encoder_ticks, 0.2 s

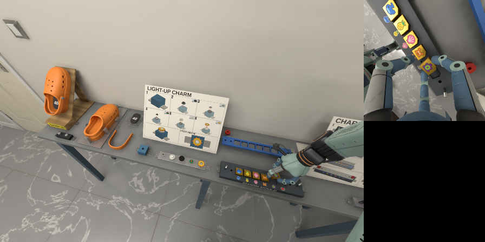R joints 20 32 111 23 40 25, 403 -99 69, -6 24 -97, 43 -87 -25, 39, tips 0 -31 146, 22 13 148, -22 13 148. Torso joints 283. Base. Camera 47 230 730, 63 17 -76, 26 -97 0
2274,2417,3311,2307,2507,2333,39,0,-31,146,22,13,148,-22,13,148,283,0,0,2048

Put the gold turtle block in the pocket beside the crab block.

2291,2439,3301,2331,2532,2416,24,0,-31,146,12,12,145,-12,11,145,283,0,0,2048
